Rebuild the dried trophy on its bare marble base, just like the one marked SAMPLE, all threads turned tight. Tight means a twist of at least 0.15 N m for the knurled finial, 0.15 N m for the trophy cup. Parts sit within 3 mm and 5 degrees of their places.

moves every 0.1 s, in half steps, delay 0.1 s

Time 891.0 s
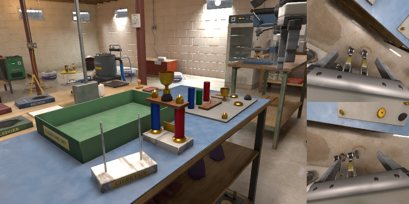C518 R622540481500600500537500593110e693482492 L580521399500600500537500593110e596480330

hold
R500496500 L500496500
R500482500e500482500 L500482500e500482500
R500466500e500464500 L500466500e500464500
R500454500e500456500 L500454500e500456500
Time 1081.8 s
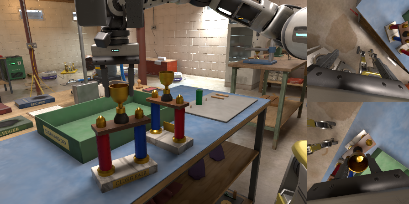C518 R472541391500600500401500517050e530472430 L485500311500600500520500598110e529471260

R500500500500592500500
R500500500500544500500
R500500500500510500511
hold
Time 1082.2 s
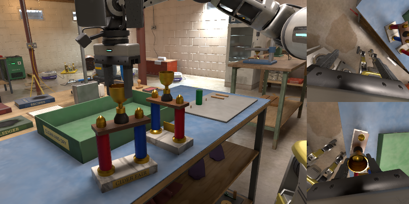C518 R472541391500600500417500556050e531470429 L485501311500600500520500598110e529471260

hold
hold
R500500500500474500500
R500500500500426500500
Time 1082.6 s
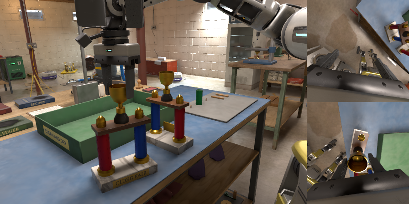C518 R472541391500600500413500548061e531470429 L485500311500600500520500598110e529471260

R500500500500394500500
R500500500500384500500
R500500500500382500500e496514509
R500500500502382501500
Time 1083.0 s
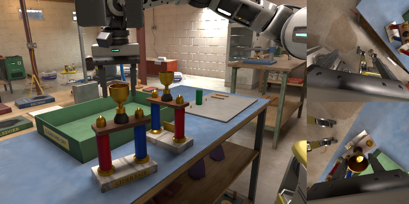C518 R472541391500600500403500478061e530473432 L485501311500600500520500598110e529471260

R500500500502382501500
R500500500500382500500
R502500501500382500500
R500502500500382500500
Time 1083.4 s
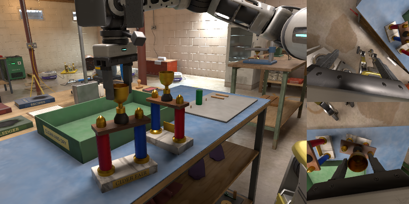C518 R472541391500600500467500406061e529478435 L485500311500600500520500598110e529472260

R500500500500382500500
R499500502500382500500
R501500503500382500500e497510505
R500500500500382500500
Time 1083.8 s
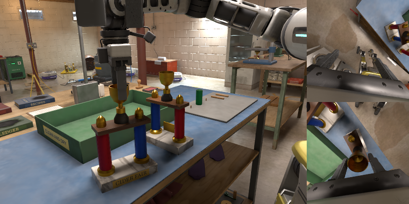C518 R472541392500600500553500415061e528481437 L485500311500600500520500598110e529472260

R500500500500382500500
R500502500500382500500
R500500500500382500500
R500500500500382500500
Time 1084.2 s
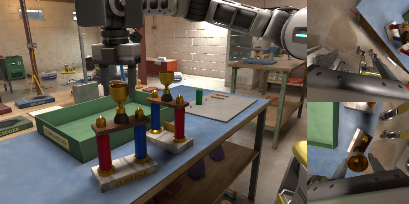C518 R472541392500600500597500478061e527484438 L485501311500600500520500598110e529472260

R498500499500382500500
R500500500500382500500e497506501
R500500500500382500500
R500500500500382500500
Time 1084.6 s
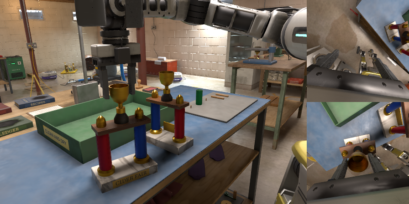C518 R472541391500600500571500571061e526486438 L485500311500600500520500598110e529471260

R500500500500382500500
R500500500500382500500
R500500500500380500500
R498500499500380500500
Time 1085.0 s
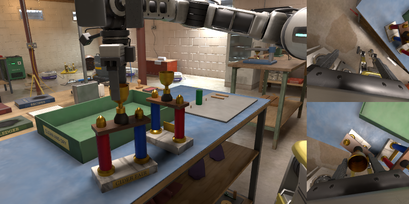C518 R472541391500600500489500599061e526489439 L485501311500600500520500598110e529471260

R498500499500408500500
R500502500500456500500
hold
hold
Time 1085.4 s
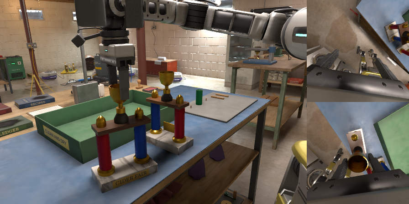C518 R471542392500600500449500586061e526491439 L485501311500600500520500598110e529471260

hold
R500500500502502501489
hold
R500500500500500500500
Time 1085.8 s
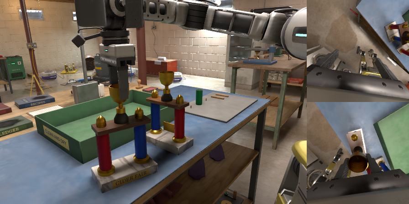C518 R471542391500600500450500586051e526490439 L485501311500600500520500598110e529471260

R500498500500500500497
hold
R500498500500500500496
R500498500500526500509e503492499
R500498500500574500500
R500498500500606500500
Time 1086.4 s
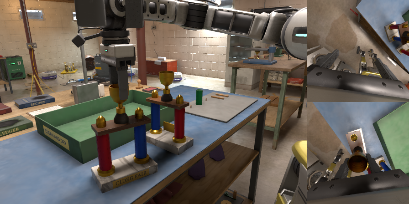C518 R471542391500600500464500593050e526489439 L485501311500600500520500598110e529472260

R500498500500616500500
R500498500500618500500
R500498500499618502500e504484501
R500498500501618503500
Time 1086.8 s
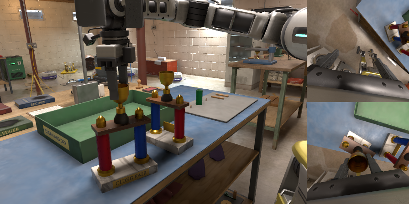C518 R471542392500600500548500587050e526487438 L485500311500600500520500598110e529472260

R503498499500618500500
R501498498500618500500
R501498498500620500500
R501498498500620500500e503484495
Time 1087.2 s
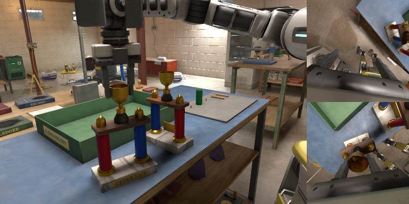C518 R472541392500600501596500528050e527485438 L485501311500600500520500598110e529472260

R501498498499618502500
R501498498499618502500
R501498498500618500500
R501498498500618500500
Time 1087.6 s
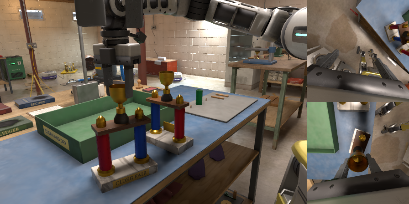C518 R472541392500600500574500433050e527482437 L485501311500600500520500598110e529471260

R501498498500618500500e506482492
R501500498500618500500
R501500498500618500500
R501500498500618500500
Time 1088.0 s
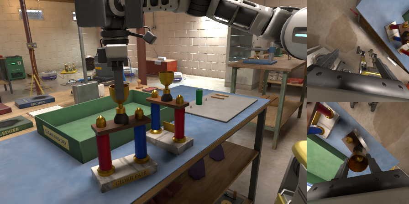C518 R472541391500600500494500400050e528478435 L485501311500600500520500598110e529472260

R501500498500618500500
R501500498500618500500e506478485
R501500498500618500500
R498500499500618500500
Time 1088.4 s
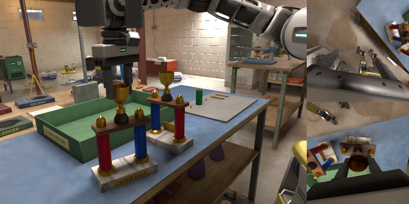C518 R472542391500600500418500442050e530474433 L485501311500600500520500598110e529472260

R500500500500618500500
R500500500500618500500
R500500500500618500500
R500498500500592500500
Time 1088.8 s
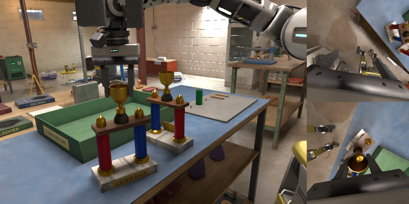C518 R472542391500600500401500517050e530472431 L485501311500600500520500598110e529472260

R500498500500544500500
R500498500500510500511
hold
hold
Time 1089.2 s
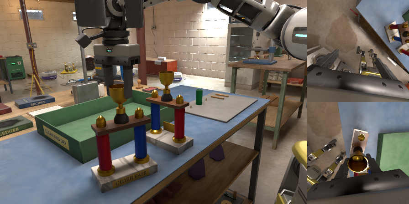C518 R472541391500600500417500555061e531470429 L485501311500600500520500598110e529472260

R500500500
R500502500500474500500
R500502500500430500500
R500500500500398500500
